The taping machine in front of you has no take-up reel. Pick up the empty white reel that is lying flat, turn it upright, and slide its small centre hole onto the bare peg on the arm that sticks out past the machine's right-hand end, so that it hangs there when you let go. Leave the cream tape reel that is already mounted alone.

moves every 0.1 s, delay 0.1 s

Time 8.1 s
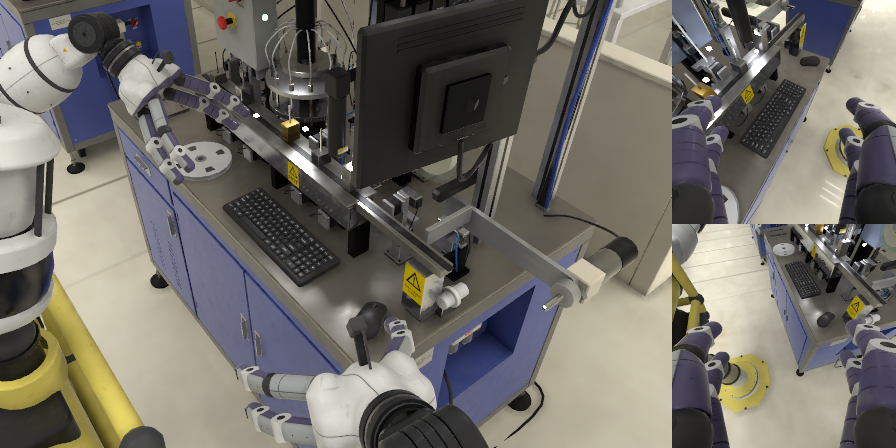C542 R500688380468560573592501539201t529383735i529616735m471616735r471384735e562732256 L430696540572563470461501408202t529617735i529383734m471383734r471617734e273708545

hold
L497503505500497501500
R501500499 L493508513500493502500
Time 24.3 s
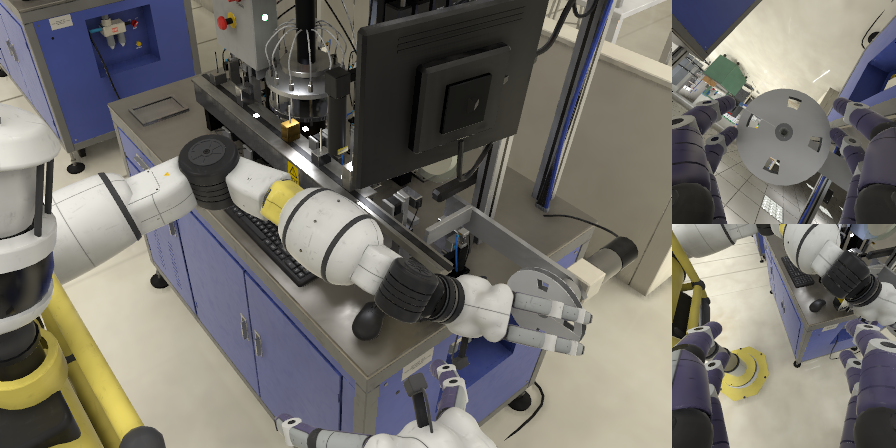C542 R516688360468560573592501539201t529383735i529616735m471616735r471384735e553738238 L603734441582552523448554566162t529594734i529406735m471403734r471598734e441685495

L510500508e501487494
L511499509e502490494
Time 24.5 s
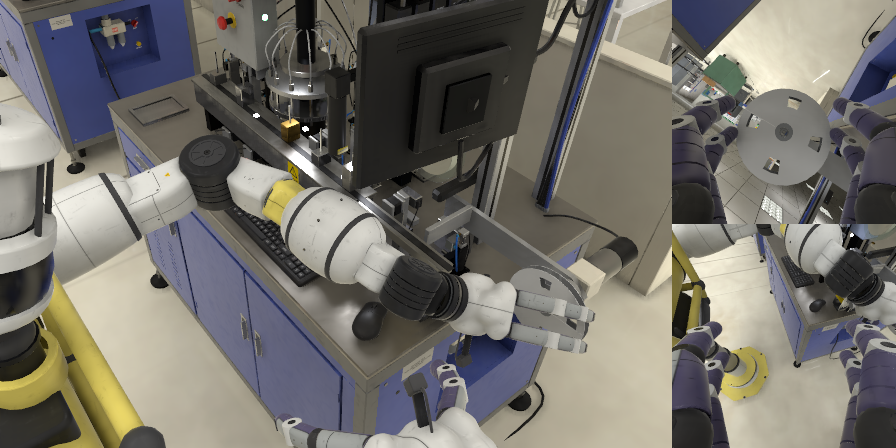C542 R516688360468560573592501539201t529383735i529616735m471616735r471384735e553738238 L605735443582552523448554566162t529594734i529406735m471403734r471598734e441683493

L511500510e502497496
L511500510
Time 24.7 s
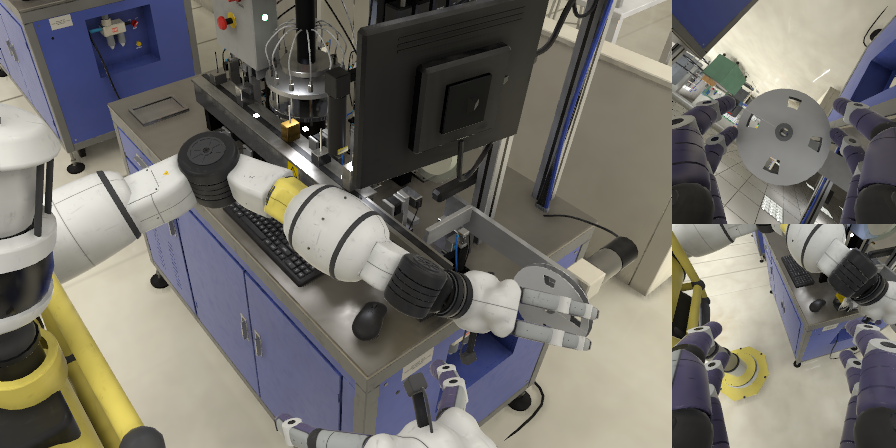C542 R516688360469560573592501539201t529383735i529616735m471616735r471384735e553738238 L607735445582552523448554566162t529594734i529406735m471403734r471598734e441682492

L510499508
L508499506
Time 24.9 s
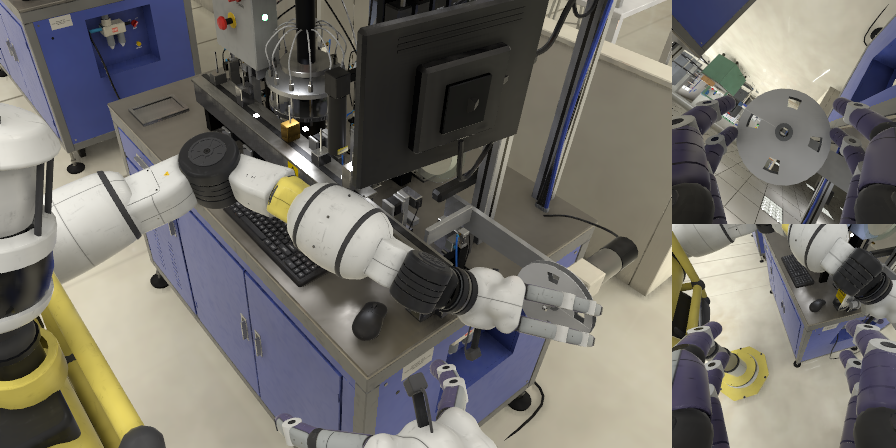C542 R516688360468560573592501539201t529383735i529616735m471616735r471384735e553738238 L609735447582552523447554566162t529594734i529406735m471403734r471598734e442682492

L505499504
L503500503
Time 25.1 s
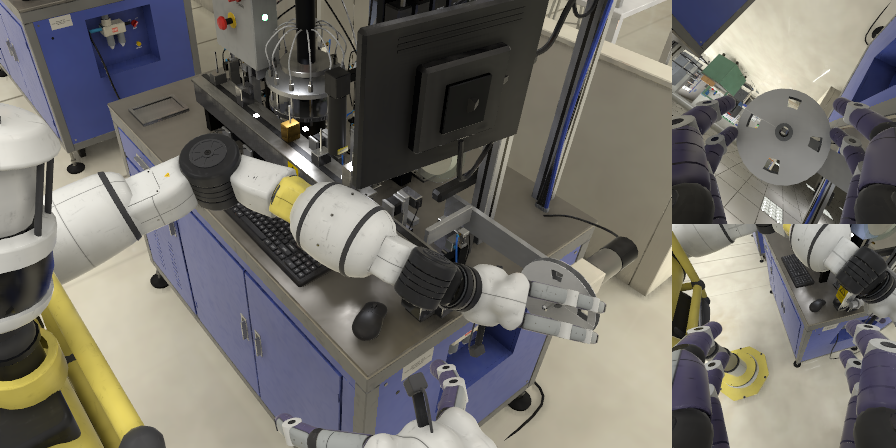C542 R516688360469560573592501539201t529383735i529616735m471616735r471384735e553738238 L611734448582552523448554566162t529594734i529406735m471403734r471598734e442683491

L502500501
hold
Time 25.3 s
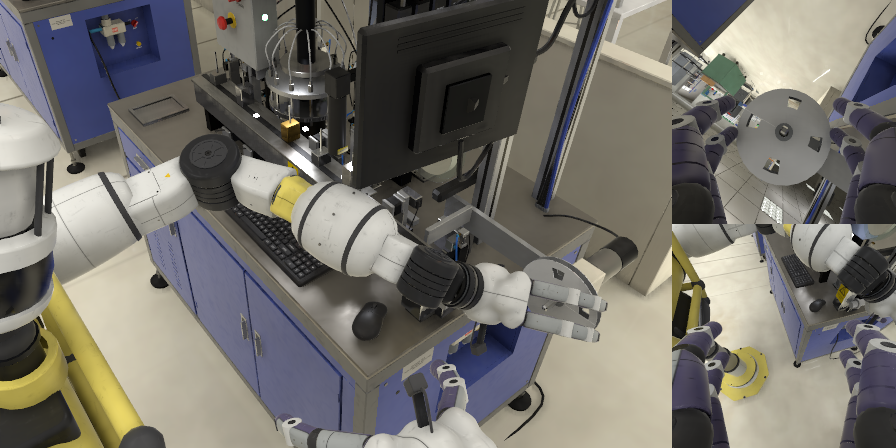C542 R516688360468560573592501539201t529383735i529616735m471616735r471384735e553739238 L611734448582552523448554566162t529594734i529406735m471403734r471598734e442683491

L501500501
hold
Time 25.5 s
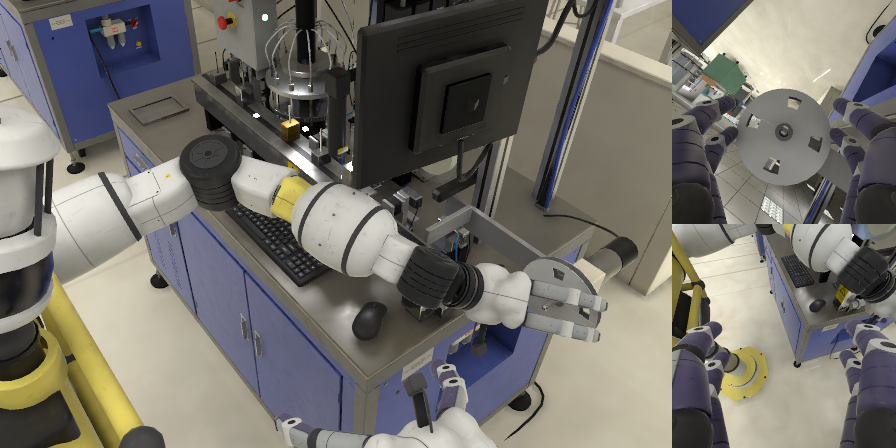C542 R516688360468560573592501539201t529383735i529616735m471616735r471384735e553739238 L611734448582552523448554566162t529594734i529406735m471403734r471598734e442683491

hold
Lt500511500i500486500m500543506r500456506
Lt500522500i500483501m500531512r500468512
Li500483500m500527512r500472512
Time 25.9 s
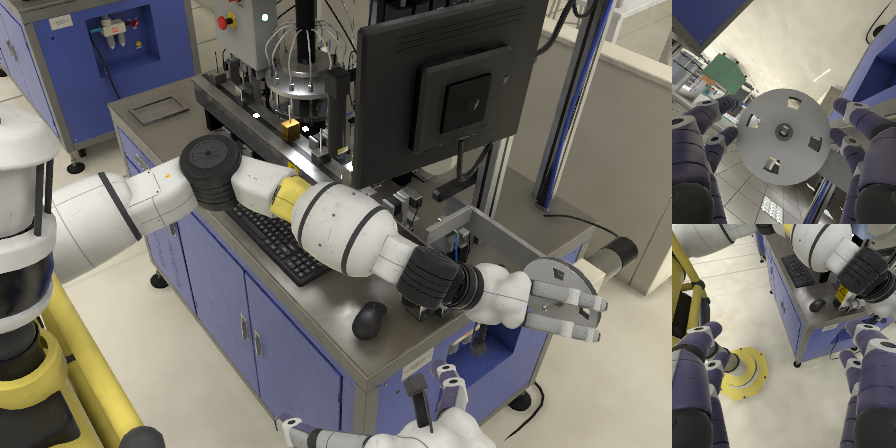C542 R516688360468560573592501539201t529383735i529616735m471616735r471384735e553739238 L611734448582552523448554566176t529600735i529399735m471403735r471599735e442683491

Lt500512500i500489500m500522510r500474510
Lt500504500m500518506r500478507
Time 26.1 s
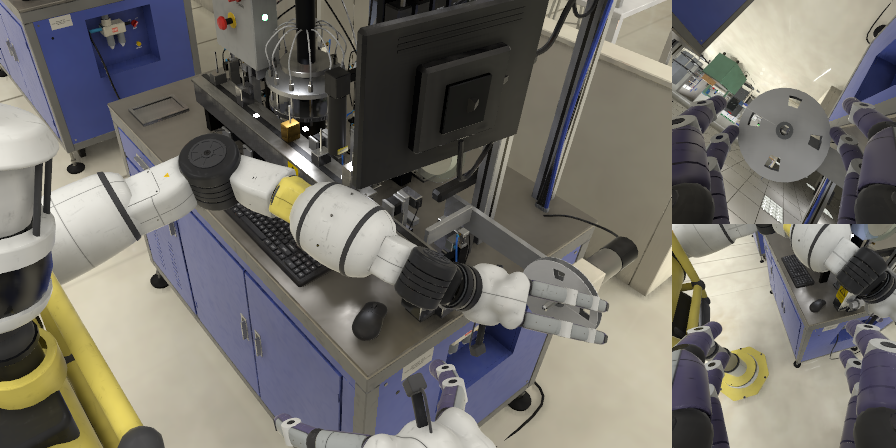C542 R515688360468560574592501539201t529383735i529616735m471616735r471384735e553739238 L610733448583551523448554566202t529615734i529388735m471403741r471600740e442682492

Lt500502500m500514504r500482505
Lm500511502r500486503
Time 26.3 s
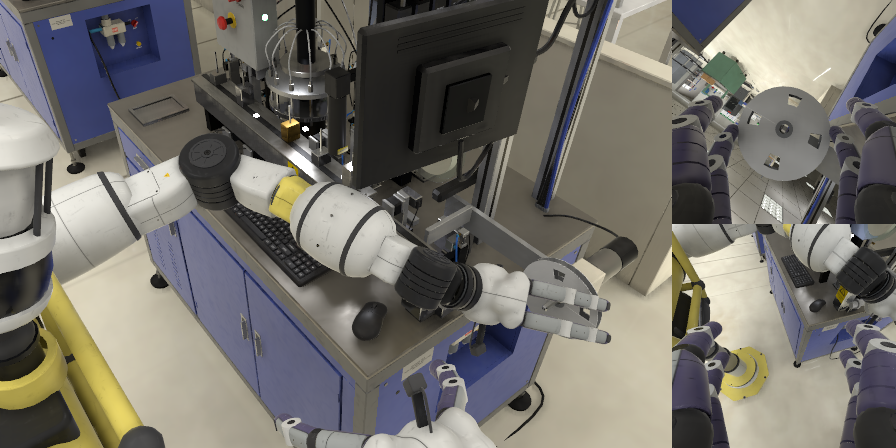C542 R516688360468560573592501539201t529383735i529616735m471616735r471384735e553739238 L611734449582552523448554566202t529618734i529383735m471401742r471599742e442683491

Lt500499500m500508501r500490502
Lm500504500r500494500
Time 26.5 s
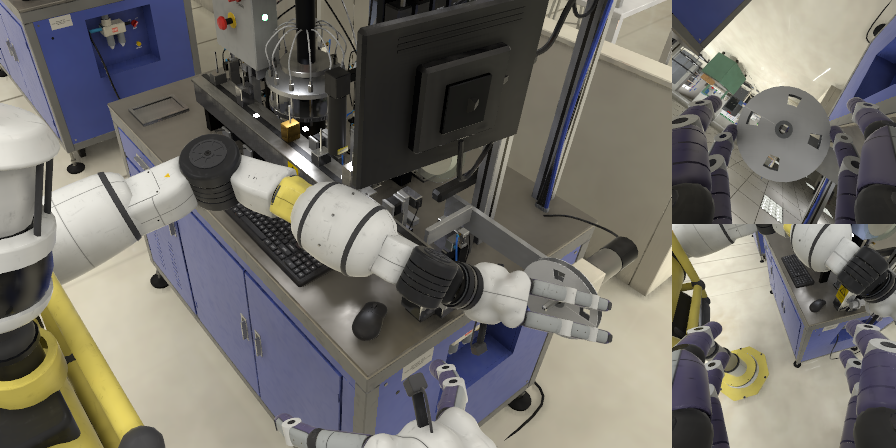C542 R516688360468560573592501539201t529383735i529616735m471616735r471384735e553739238 L611734449582552523448554566202t529618734i529383735m471401742r471598742e442683491

Lm500501499r500498499
Lm500498498r500501498
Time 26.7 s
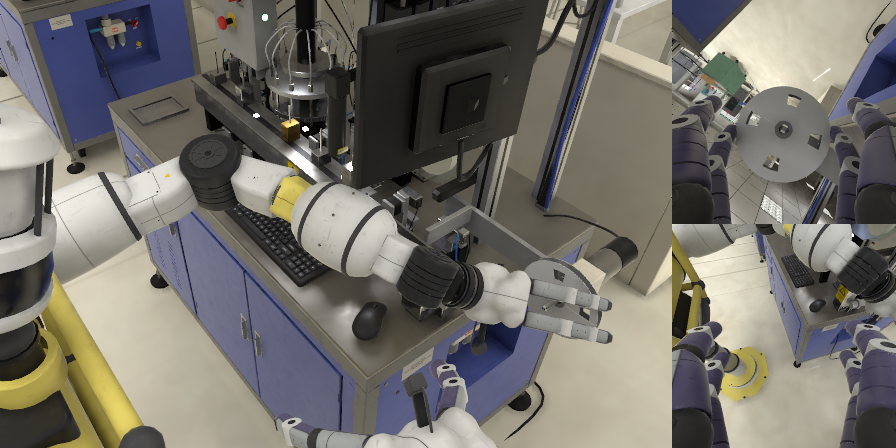C542 R516688360468560573592501539201t529383735i529616735m471616735r471384735e553739238 L611734449582552523448554566202t529617734i529383735m471400741r471599741e442683491

Lm500495498r500505498
Lm500492497r500507497
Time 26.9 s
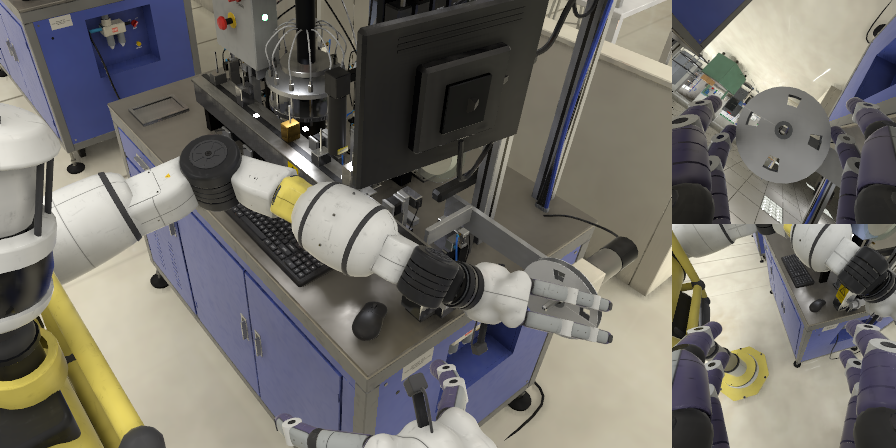C542 R516688360468560573592501539201t529383735i529616735m471616735r471384735e553739238 L612734449582552523448554566202t529617734i529383735m471398740r471601740e442683491

Lm500489496r500511496
Lm500489496r500512496
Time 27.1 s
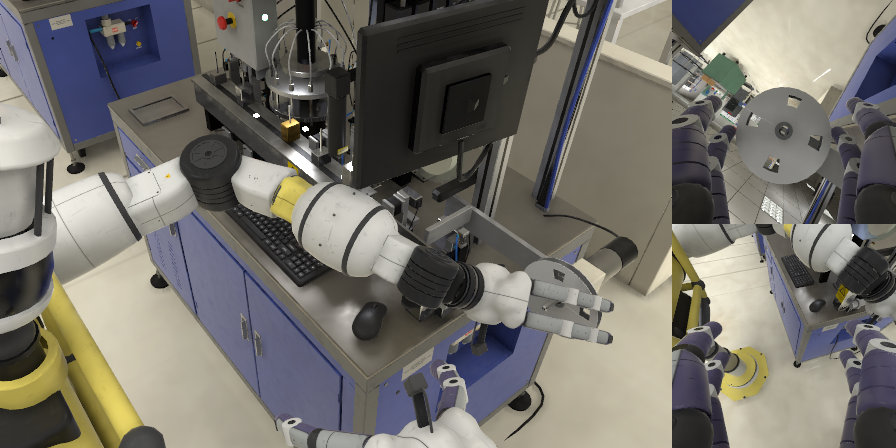C542 R516688360468560573592501539201t529383735i529616735m471616735r471384735e553739238 L612734449582552523448554566202t529617734i529383735m471392738r471606738e442683491

L500500500m500491497r500510497
hold
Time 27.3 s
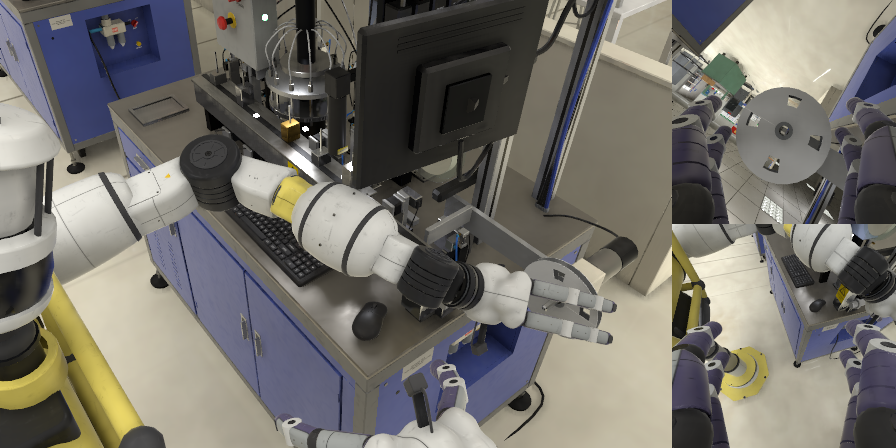C542 R516688360468560573592501539201t529383735i529616735m471616735r471384735e553739238 L612734449582552523448554566202t529617734i529383735m471386736r471614736e442683491

Lr500503499
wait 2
L497500497
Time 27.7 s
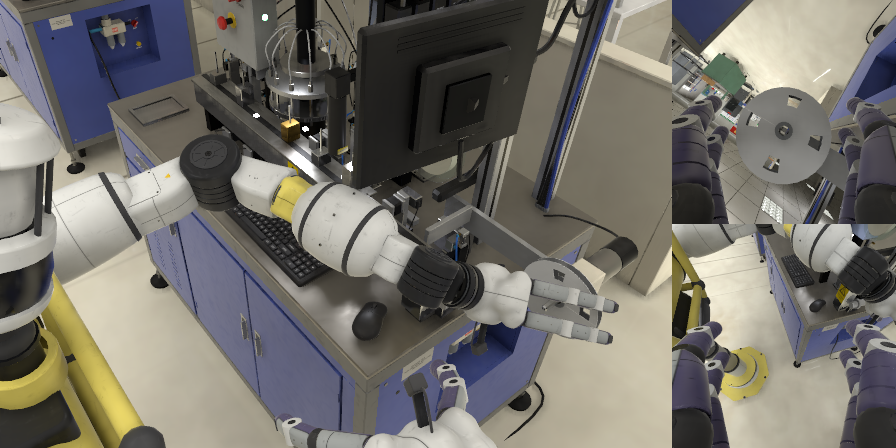C542 R516688360468560573592501539201t529383735i529616735m471616735r471384735e553739238 L612734449582552523448554566202t529617734i529383735m471384735r471616735e442683491

L492500494
L487499490
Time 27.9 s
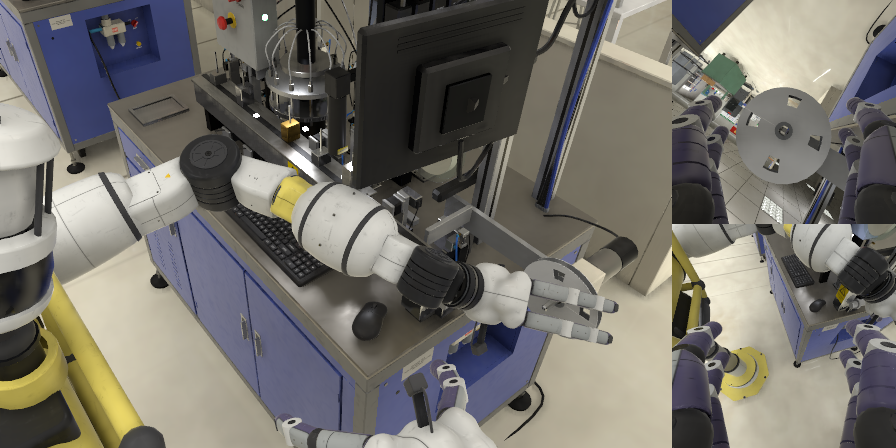C542 R516688360468560573592501539201t529383735i529616735m471616735r471384735e553739238 L611734448582552523448554566202t529617734i529383735m471384735r471616735e442682492

L483499487
L478498482
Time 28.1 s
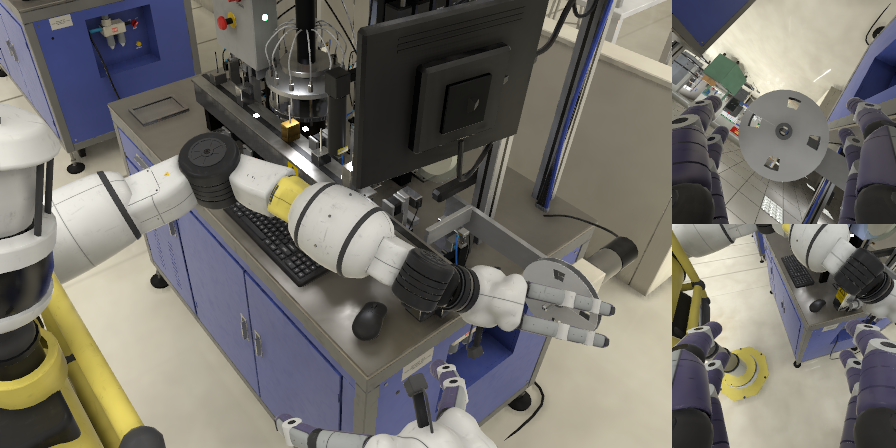C542 R516688360468560574592501539201t529383735i529616735m471616735r471384735e553739238 L608734445583552523448554566202t529617734i529383735m471384735r471616735e441681493

L473496479
L469494476
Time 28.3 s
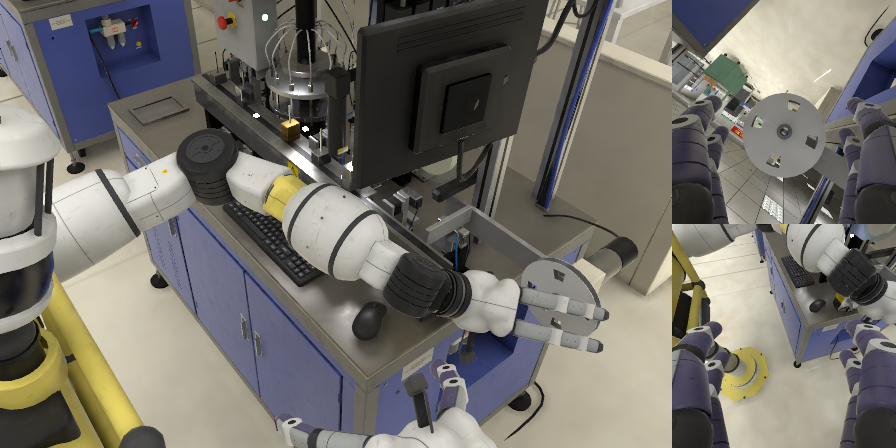C542 R516688360468560574592501539201t529383735i529616735m471616735r471384735e553739238 L603734441583551523448554566202t529617734i529383735m471384735r471616735e440679495

L468493475e496491503
L472493478
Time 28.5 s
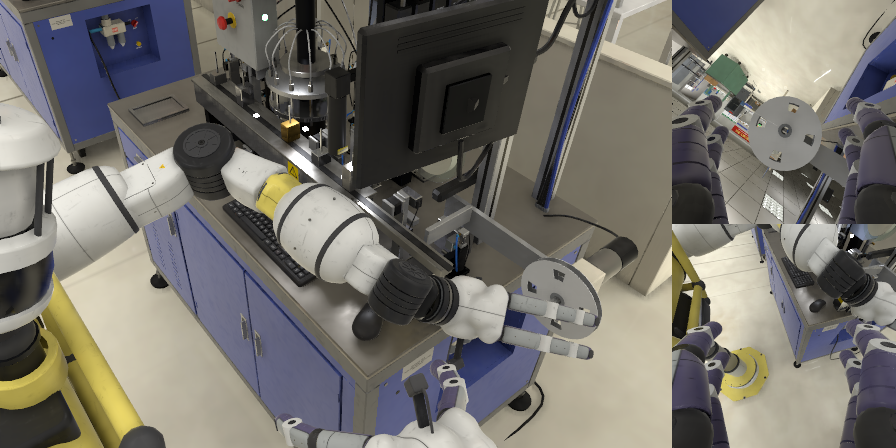C542 R516688360468560574592501539201t529383735i529616735m471616735r471384735e553739238 L596732436583551522449554566202t529617734i529383735m471384735r471616735e438677496

L477494482
L484495487
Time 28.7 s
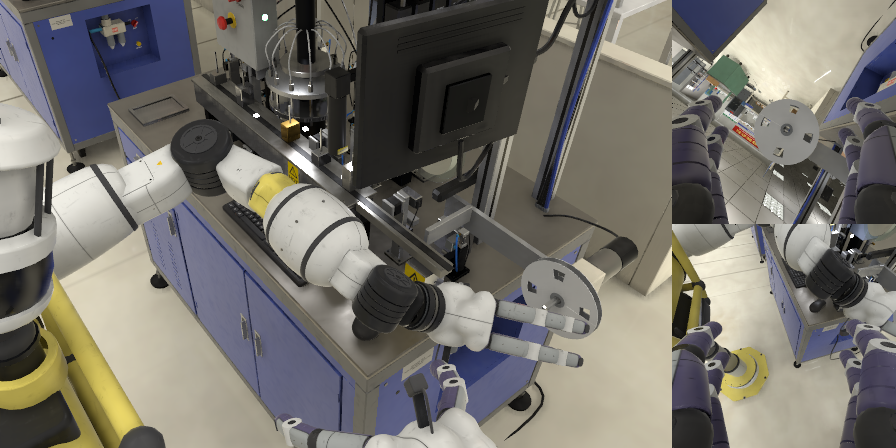C542 R516688360468560574592501539201t529383735i529616735m471616735r471384735e553739238 L590731432583551522449554566202t529617734i529383735m471384735r471616735e438676496

L489497491
L495498496
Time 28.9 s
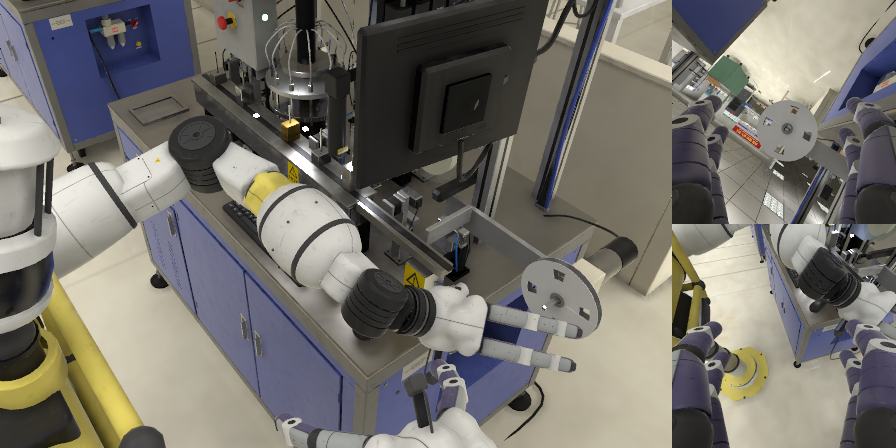C542 R516688360468560574592501539201t529383735i529616735m471616735r471384735e553739238 L587730429583551523448554566202t529617734i529383735m471384735r471616735e437674496

L498499499
hold
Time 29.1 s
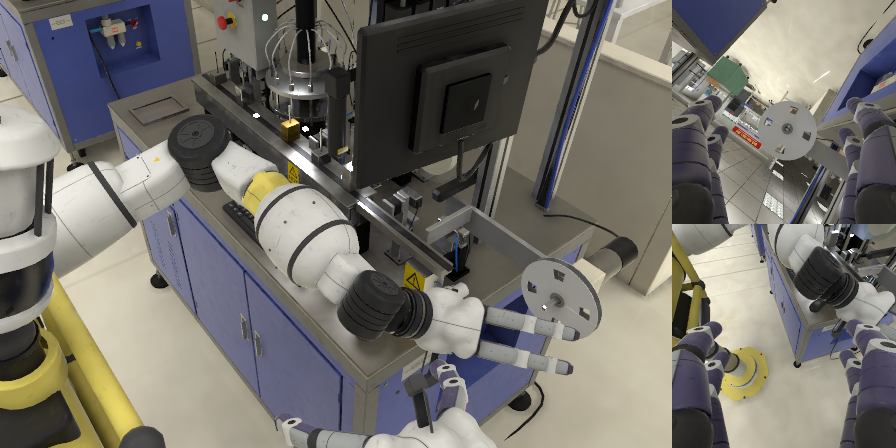C542 R516688360468560573592501539201t529383735i529616735m471616735r471384735e553739238 L586729428583552523448554566202t529617734i529383735m471384735r471616735e437674496

hold
hold
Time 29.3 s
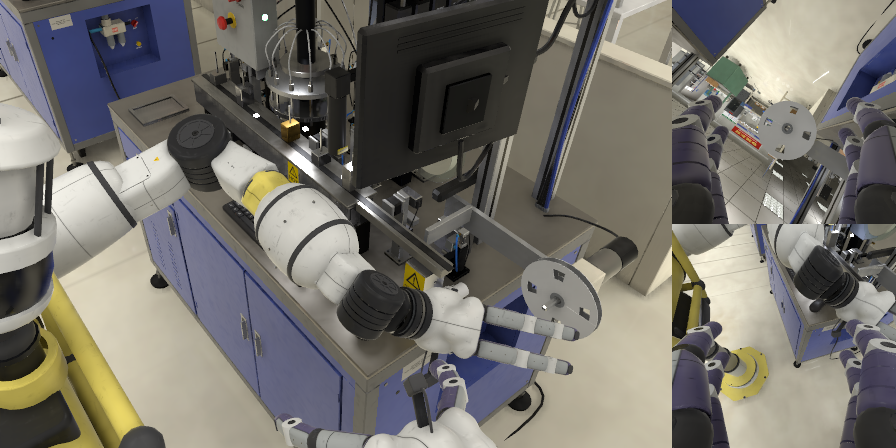C542 R516688360468560573592501539201t529383735i529616735m471616735r471384735e553739238 L586729428582552523448554566202t529617734i529383735m471384735r471616735e437674496

hold
hold
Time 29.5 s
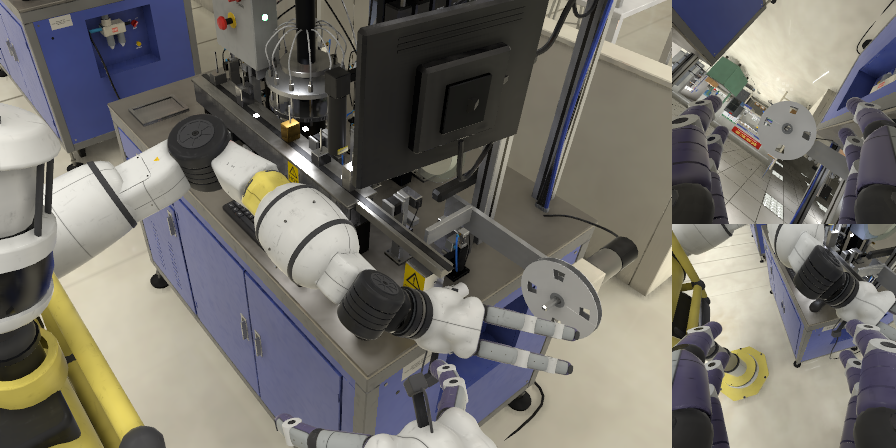C542 R516688360468560573592501539201t529383735i529616735m471616735r471384735e553739238 L586729428582552523448554566202t529617734i529383735m471384735r471616735e437674496

hold
hold
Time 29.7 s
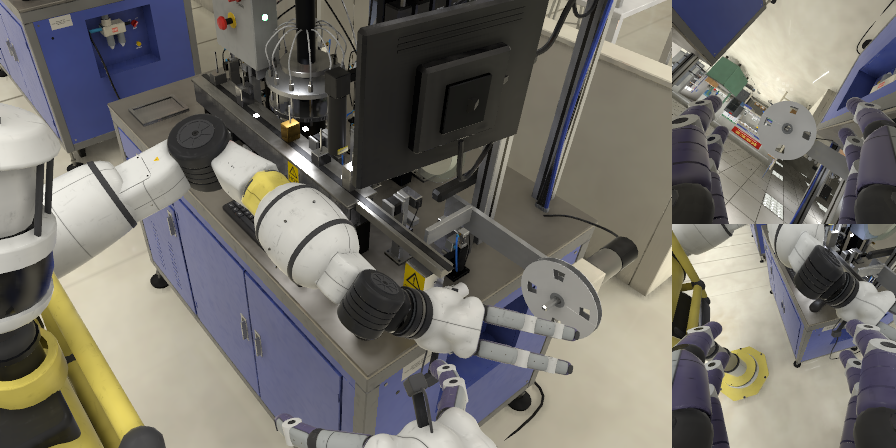C542 R516688360468560573592501539201t529383735i529616735m471616735r471384735e553739238 L586729428582552523448554566202t529617734i529383735m471384735r471616735e437674496

hold
hold
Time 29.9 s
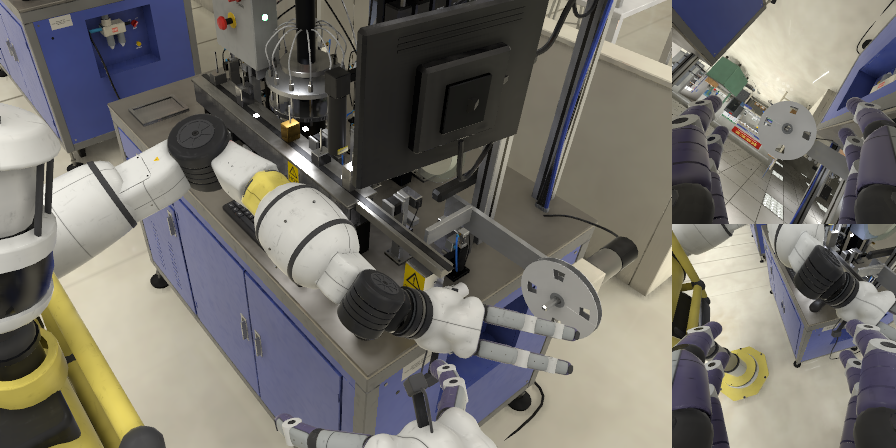C542 R516688360468560573592501539201t529383735i529616735m471616735r471384735e553739238 L586729428582552523448554566202t529617734i529383735m471384735r471616735e437674496

done
